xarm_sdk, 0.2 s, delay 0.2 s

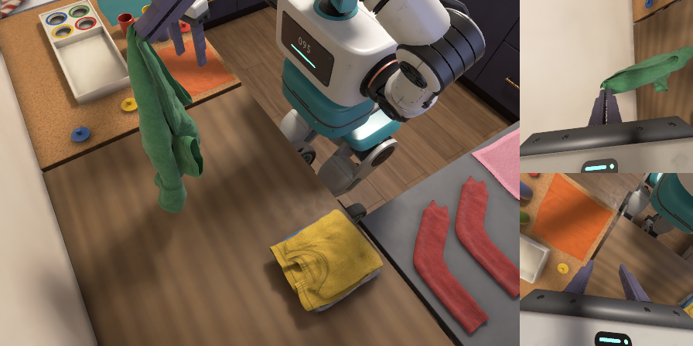R 378 -165 212, 0 0 -100, -39 92 0, 62. L 513 87 496, 85 0 -53, -53 0 -85, 4. Base. Camera 602 531 808, -27 -44 -86, -85 53 -1
right.set_servo_cartesian([378.2, -165.5, 211.9, -179.7, 0.0, -157.1])
right.set_gripper_position(410)
left.set_servo_cartesian([513.2, 87.0, 496.2, -122.0, 0.1, -89.9])
left.set_gripper_position(24)
base.move(0.0, 0.0, 0.0)

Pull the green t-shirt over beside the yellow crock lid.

left.set_servo_cartesian([513.1, 87.0, 496.4, -121.9, 0.1, -89.9])
left.set_gripper_position(1)
